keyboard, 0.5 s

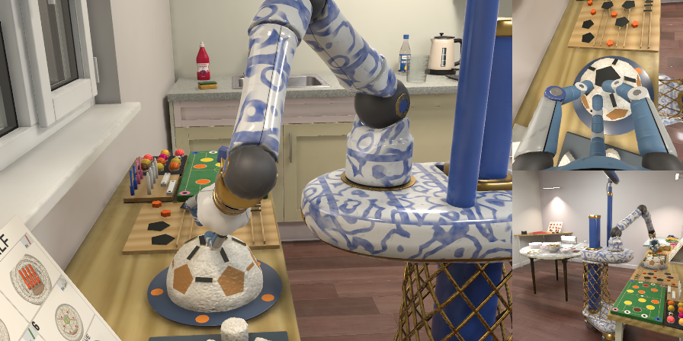R -92 376 835, -31 63 71, 84 53 -10, 17, tips 0 -17 147, 14 8 147, -14 8 146. Base. Camera 536, -1 31 95, 100 2 0

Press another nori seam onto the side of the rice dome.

> d20 r11 w98 k18 e30 j13
